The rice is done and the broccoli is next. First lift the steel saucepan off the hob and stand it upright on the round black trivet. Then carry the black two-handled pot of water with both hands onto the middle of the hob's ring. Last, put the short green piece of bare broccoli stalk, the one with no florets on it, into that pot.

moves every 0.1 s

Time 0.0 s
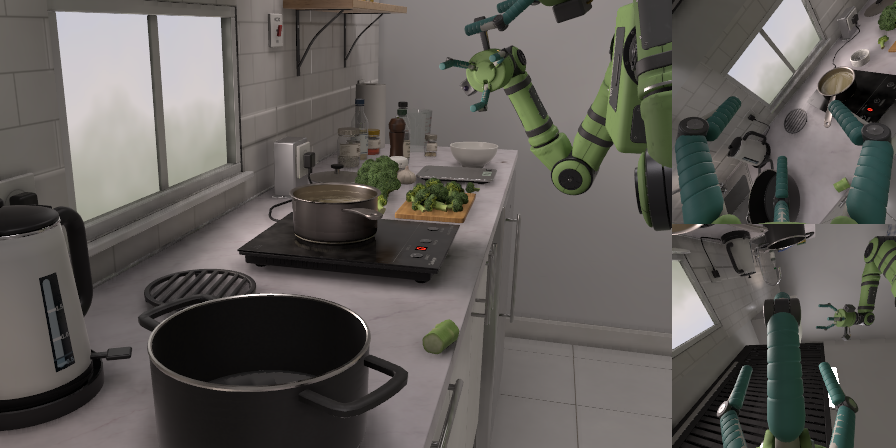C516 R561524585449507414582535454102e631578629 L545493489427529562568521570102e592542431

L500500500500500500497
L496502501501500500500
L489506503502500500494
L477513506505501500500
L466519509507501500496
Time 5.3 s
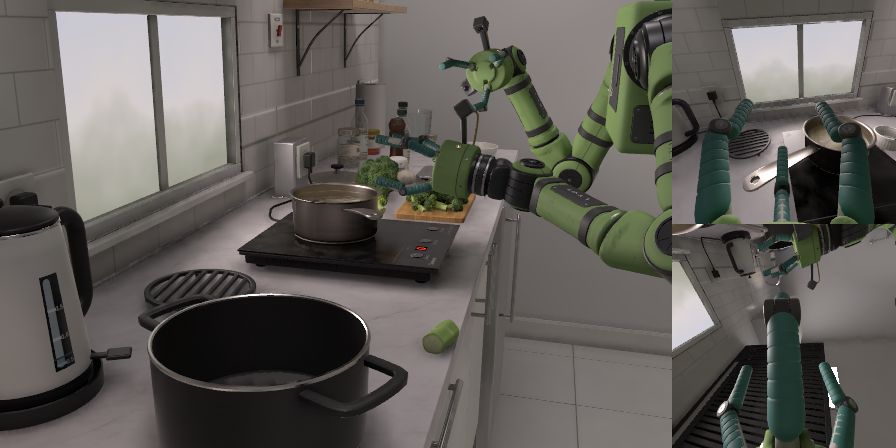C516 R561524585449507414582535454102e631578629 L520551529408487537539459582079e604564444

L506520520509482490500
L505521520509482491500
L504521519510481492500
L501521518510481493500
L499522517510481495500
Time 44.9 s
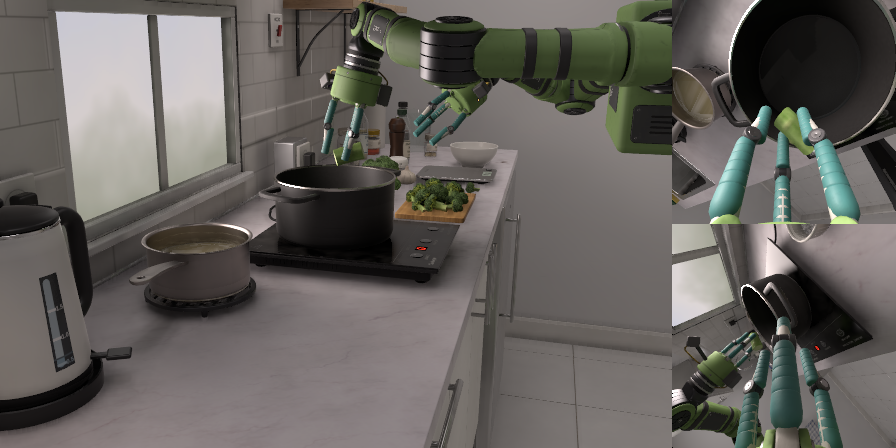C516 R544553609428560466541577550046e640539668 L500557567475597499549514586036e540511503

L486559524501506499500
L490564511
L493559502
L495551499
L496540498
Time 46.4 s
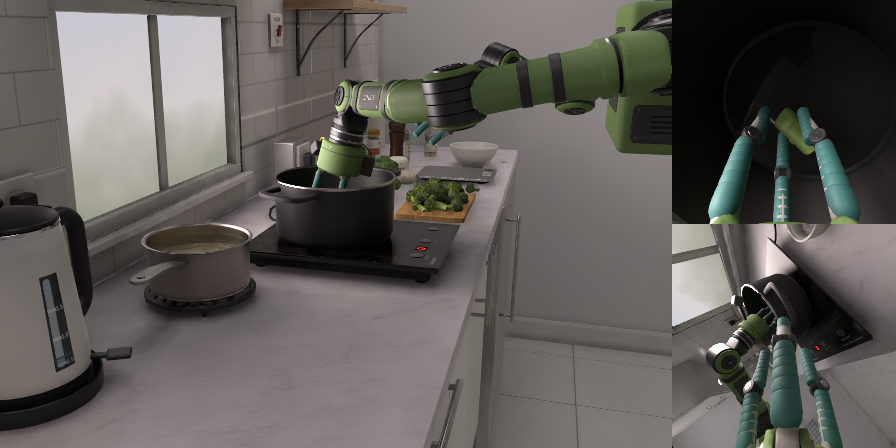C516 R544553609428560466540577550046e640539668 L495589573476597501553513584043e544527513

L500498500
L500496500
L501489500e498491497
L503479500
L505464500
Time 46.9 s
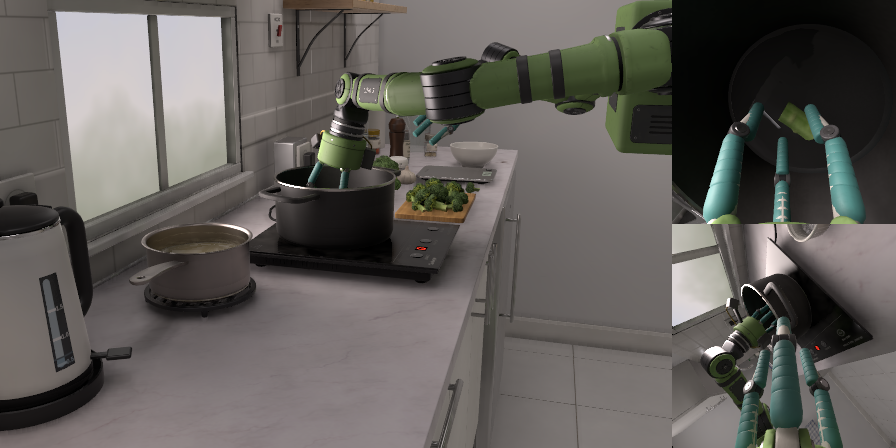C516 R544553609428560466540577550046e640539668 L495585573476597501553513584055e543524512

L507451500
L510440498
L515438494
L525443487
L535453478
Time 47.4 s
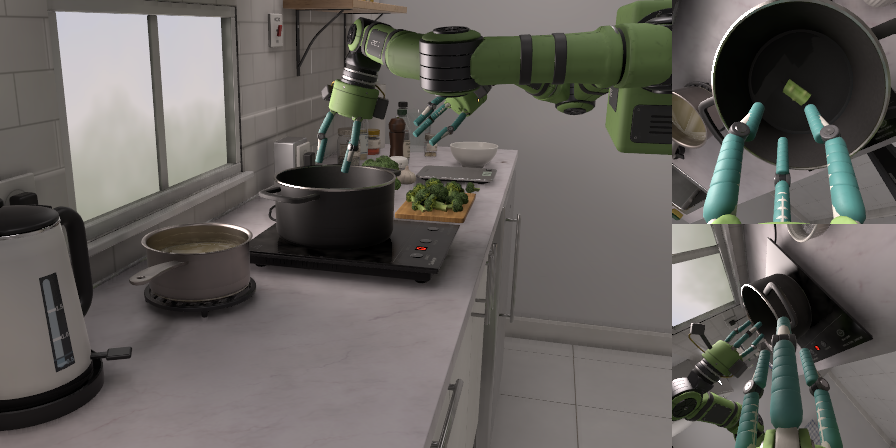C516 R544553609428560466540577550046e640539668 L500562572476597501554513584055e541513507

L544464472e496485461
L545473469e498489462
Re499502499 L539481474e500491468
L529488480500500499500
L517493490
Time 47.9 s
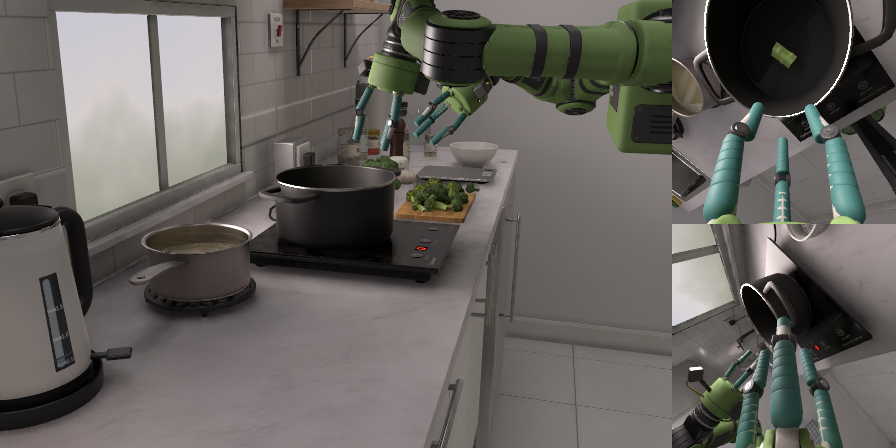C516 R545553609428560466541577550046e640539668 L518549560475597502554513583055e540509492

hold
L502500500
hold
hold
hold
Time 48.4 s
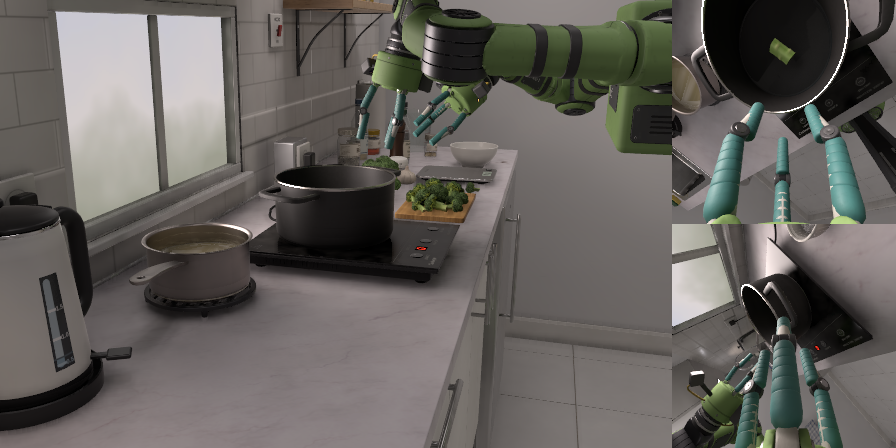C516 R544553609428560466540577550046e640539668 L519549559476597501554512583055e540508491

hold
hold
hold
hold
hold
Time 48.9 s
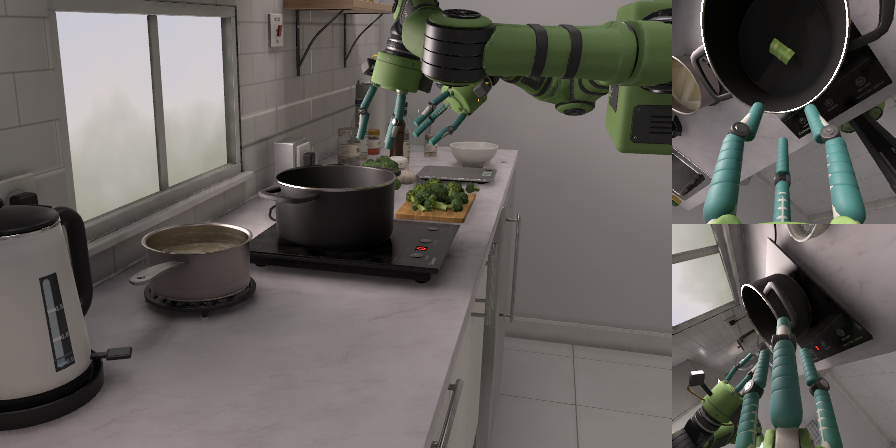C516 R544553609428560466540577550046e640539668 L519549559476597501554512583055e540508491

done
